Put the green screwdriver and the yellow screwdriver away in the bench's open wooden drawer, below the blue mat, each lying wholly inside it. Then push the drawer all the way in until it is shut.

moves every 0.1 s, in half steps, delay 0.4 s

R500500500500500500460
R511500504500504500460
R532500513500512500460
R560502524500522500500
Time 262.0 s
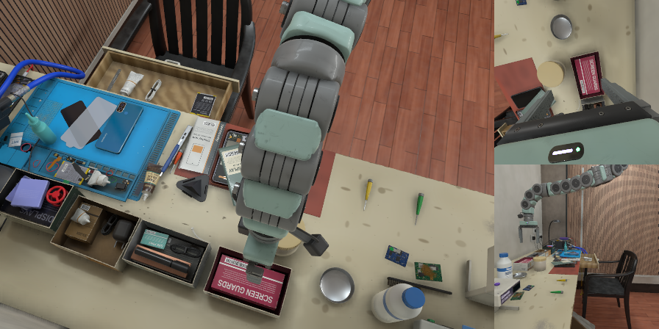C562 R507677297500600500469500405110e523584346

R577504534500532500500
R592502537500536500460
R594500540502538501460e556512544
R593500538502538501460e541514541
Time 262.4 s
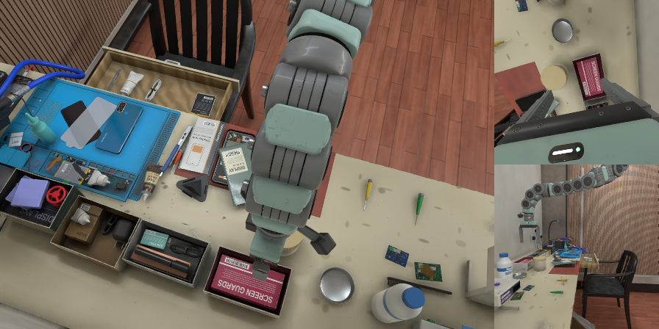C562 R511677298500600500463500407109e525586348

R594500533500538500465e511530543
R591508539500538500500e500538537
R595516543501536498500e510534528
R597520540502538496500e524524522
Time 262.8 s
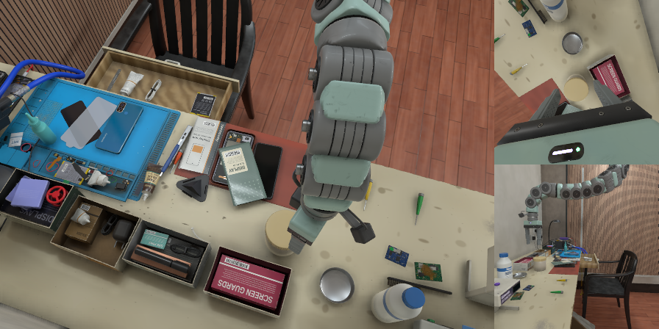C562 R531677306500600500440500420073e536591359

R592524537502538496500
R590534536501538498500
R585540536500538500500
R586544534501538498500
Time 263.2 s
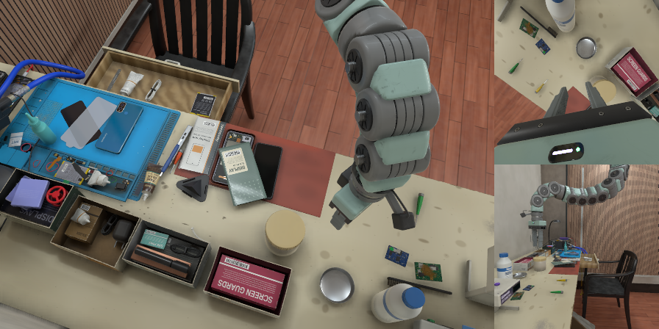C562 R550679314499600499420499440042e538598367

R583548532501536498500
R580550533500536500500
R580550533500538500500
R585546533498538499500e567518523
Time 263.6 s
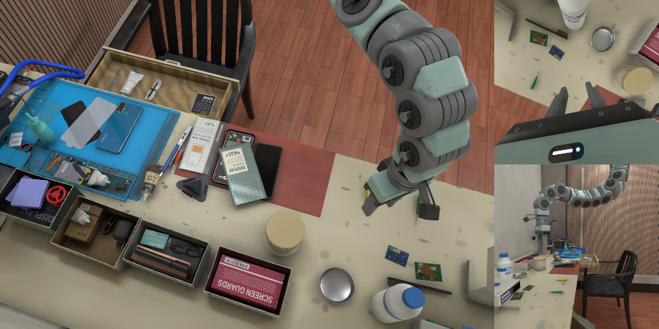C562 R570686322499600500406499465042e547603371

R586540531498536499500e571510525
R584538535497536501500
R586538531497538501500
R569548529500534500500
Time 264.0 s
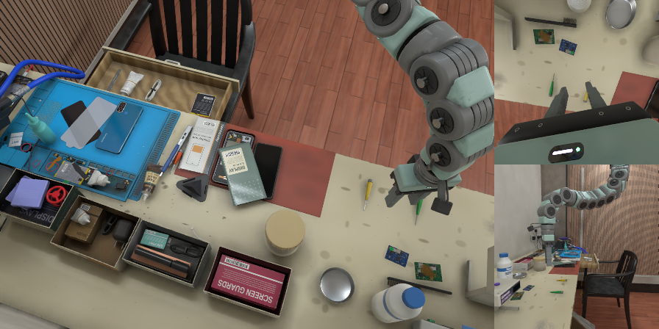C562 R587697329500600501400500493042e561609375

R546554516498530499500
R520552509497524501500
R505540503497516501500
R499524497500508500500
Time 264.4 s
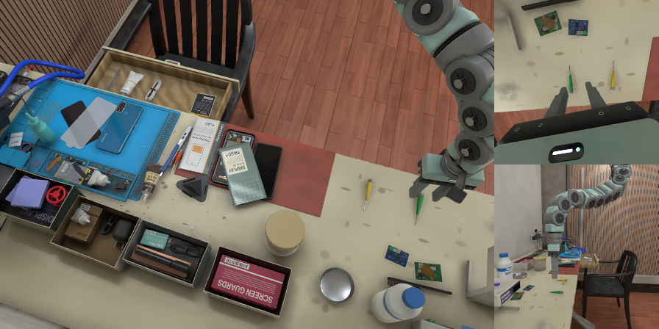C562 R606707336500600501402500521042e578611379

R497512501500504500500
hold
hold
hold
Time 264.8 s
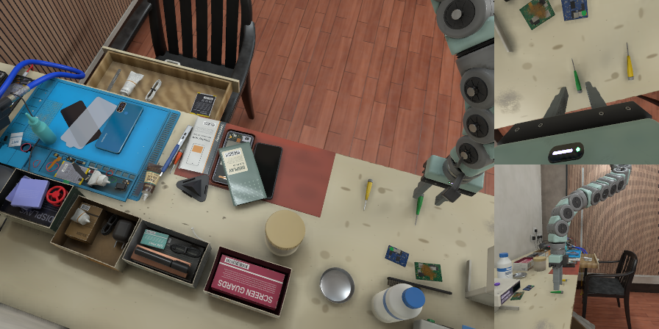C562 R610716338500600500406500535042e592609379

hold
hold
R499504497500498500500
R499508497
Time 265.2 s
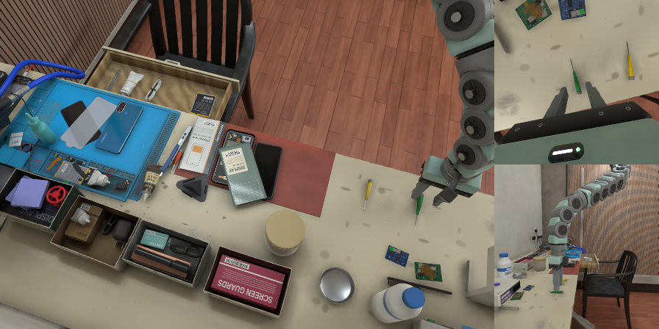C562 R610717338500600500407500537042e592609378

R498512499500498500500
R500512500
R498512499500498500500
R497510496
R500512500500498500500
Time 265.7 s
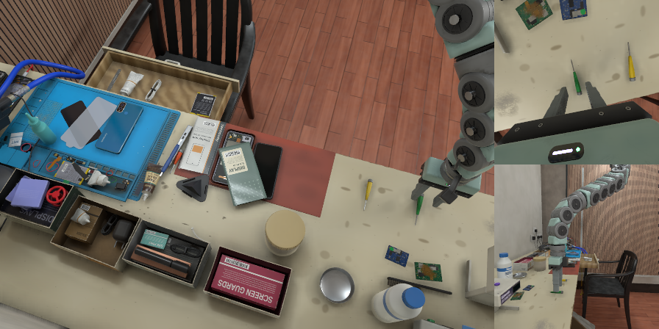C562 R610718338500600500407500536042e592610378

R501512498500498500488
R500512500
R500512500
R499512502
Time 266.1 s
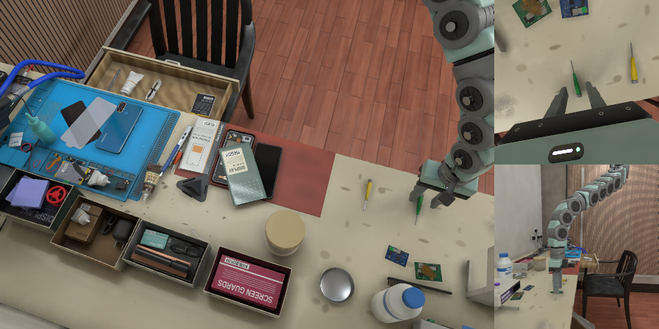C562 R610721338500600500406500534042e592611376

R500510500
R499510502
R500500500e500500500
hold
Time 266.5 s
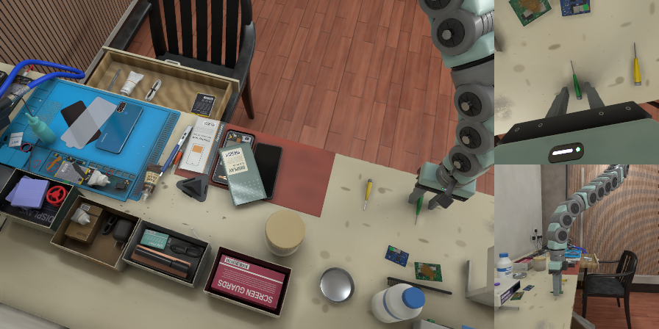C562 R610723338499600500406499534033e591612374

hold
hold
hold
hold
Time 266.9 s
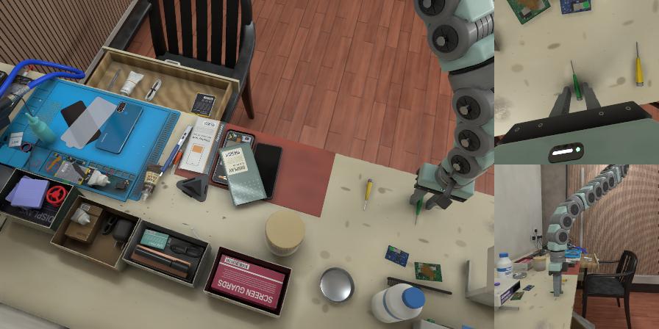C562 R610724338500600500406500533030e590612373

R498500499499500502489
hold
R498500499500500500500e508486490
Re507484488
R497498501
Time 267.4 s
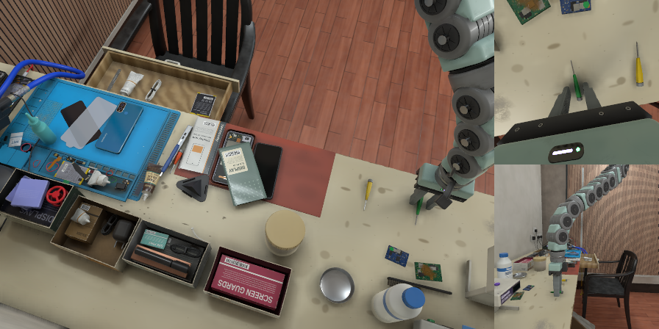C562 R610724338500600500406500534030e590613373

R498498504
R502498501500500500481
hold
hold
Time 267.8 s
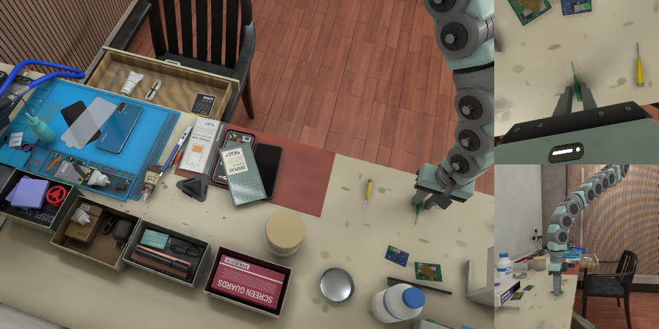C562 R610724337500600500406500534019e591610371

hold
hold
hold
hold
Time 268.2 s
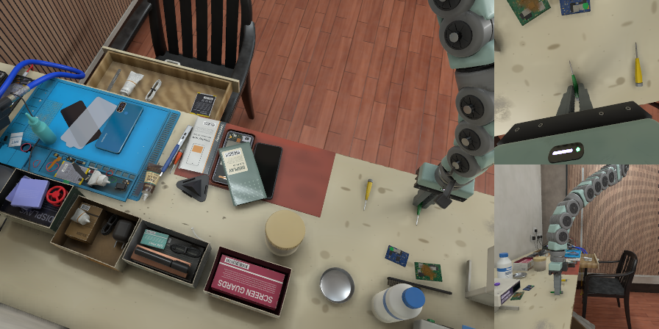C562 R610724338500600500406500534011e592608370

Re490524518
hold
R501502503500500500500
R502500496e487520511
R498492499e480530523
R500474500e473530533
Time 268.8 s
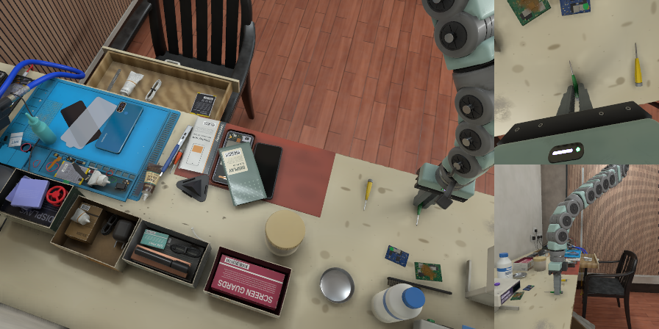C562 R609724338499600501406499533011e591610372

R498460499e466524532
R483458506e454522529
R470456513
R464454516e437508515
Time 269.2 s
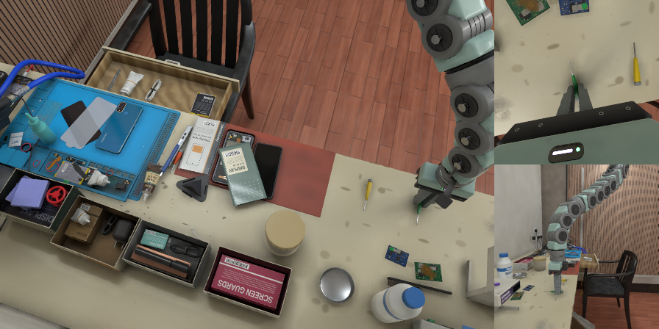C562 R610722338499600501406499534011e589615375

R446464523e420506517
R420476533e400514525
R400490545
R400498545
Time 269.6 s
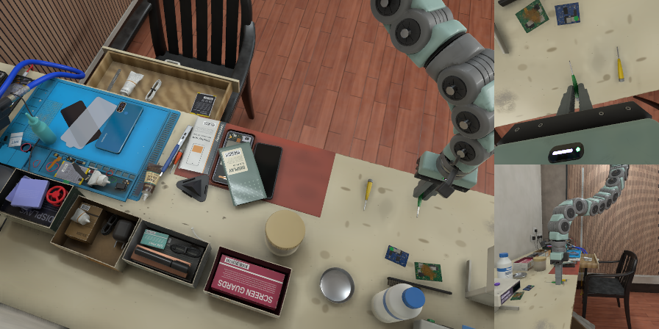C562 R605712340500600499406500534011e578621383

R400502545
R400502545
R399500542
R400502545503498499500
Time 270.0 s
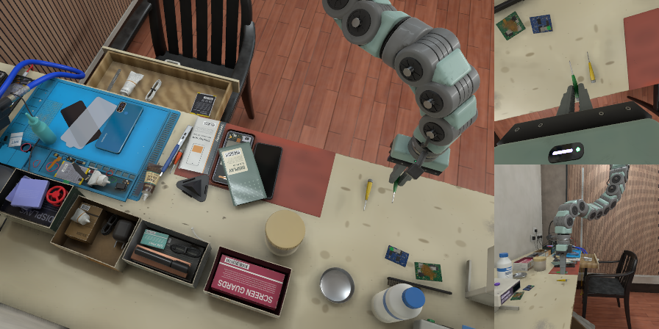C562 R588707347499600499406500534011e557624389

R400502545
R396502543
R398500544e414486553
R398500544e416480552
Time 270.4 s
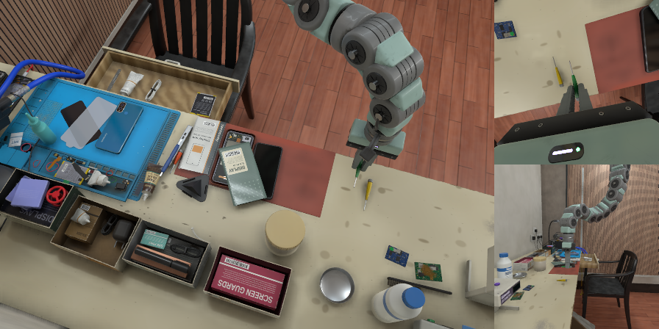C562 R566707357500600500406500533011e535627399

R398500544500500500500
R400500545
R398500544
R398502544
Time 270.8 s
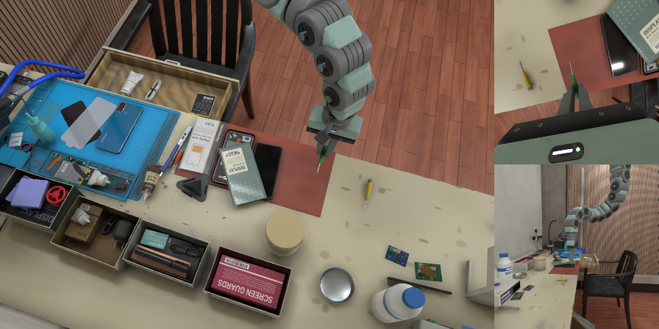C562 R545707367500600500405500533011e517625411

R398502544e452484563
R400500545500498500500e464494565
R399498542e474500563
R399500542e479500559
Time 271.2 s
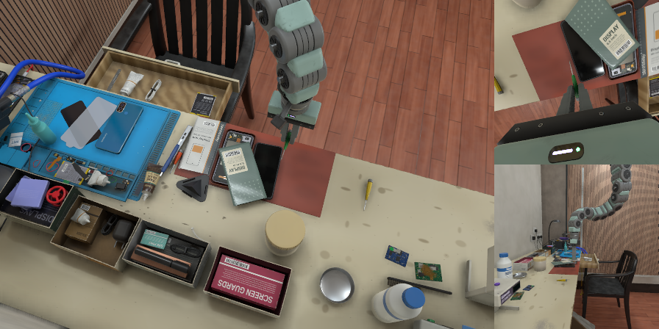C562 R523707377500600500405500532011e501621423

R399500542e481502551
R400500545e486504547
R402500549e482498545
R406500555e485498544
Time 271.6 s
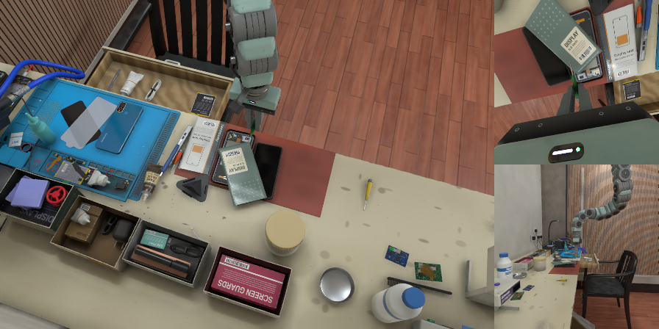C562 R501707387501600500405501532011e493618437

R409500562501498503500e487496545
R415500567e489500544
R418500574e490496547
R423498578e488492546
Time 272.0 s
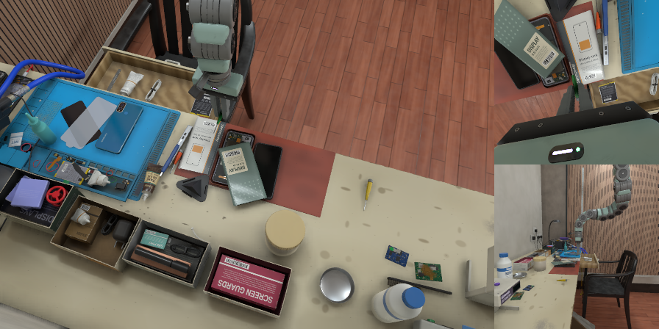C562 R479707397501600500405501532011e488618448

R424498579e492496544
R428500581e489496540
R431508583
R431518580
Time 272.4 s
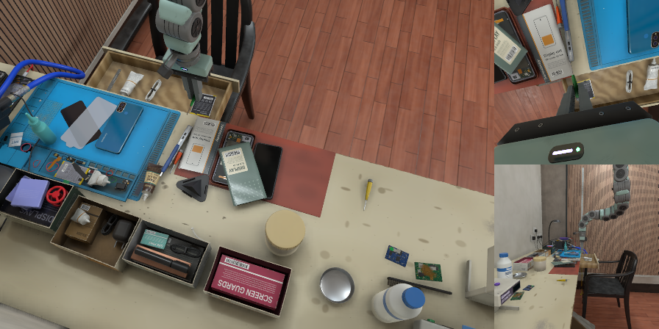C562 R461707412500600500405500531011e486618458

R443534562
R461548542
R479550521
R492542507
